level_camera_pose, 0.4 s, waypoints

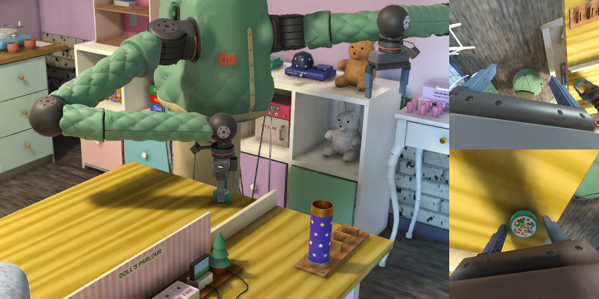R 2 846 1839, 0 100 0, 8 0 100, 74. L 476 535 1877, 0 100 0, -92 0 -39, 110. Base. Camera 873, 0 36 93, 100 -1 0
R500711710500600500508500600074 L619634719500600500408500461110 B500500500

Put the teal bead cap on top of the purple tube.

R500711710501600500508500600050
